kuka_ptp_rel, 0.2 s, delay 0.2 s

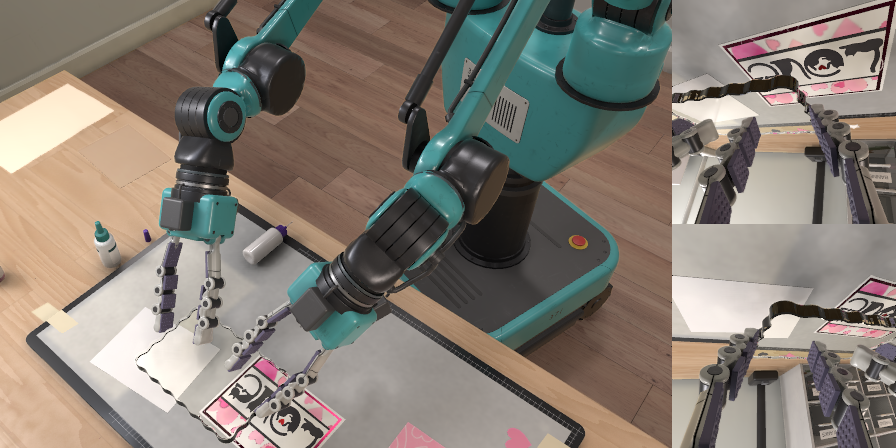R joints -22 70 111 20 50 -9, 843 225 63, 49 48 -72, -47 85 25, 52. L joints 19 53 129 26 53 -18, 808 345 64, 67 -14 -72, -6 97 -25, 52. Torso joints 56. Camera 945 721 742, -38 -57 -73, -83 55 0

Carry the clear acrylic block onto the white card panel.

R: PTP_REL {A1 2.10, A2 2.41, A3 -0.92, A4 1.41, A5 1.06, A6 -2.42}
R: GRIP(50.2)
L: PTP_REL {A1 -2.31, A2 1.97, A3 -0.14, A4 -1.70, A5 -0.88, A6 2.74}
L: GRIP(50.4)
